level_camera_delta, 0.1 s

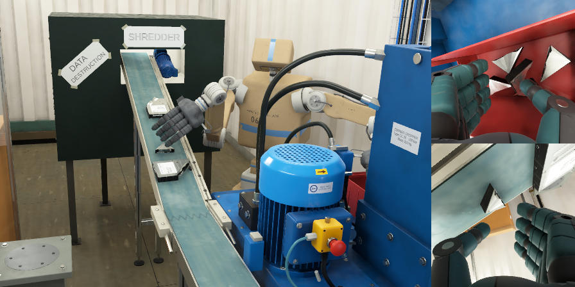R -192 531 1851, -77 62 -18, 3 -25 -97, 48, tips 0 -39 181, 43 35 184, 14 35 184, -14 35 184, -43 35 184. L 606 668 1573, -6 91 -41, -1 41 91, 58, tips 0 46 180, 43 -37 184, 14 -37 184, -14 -37 184, -43 -37 184. Camera 742, 1 29 96, 100 -3 0

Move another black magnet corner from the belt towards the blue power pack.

R500500500500500500499t500500500i500500500m500500500r500500500l500500500 L501498500500500500497t500496500i500500500m500500500r500500500l500500500
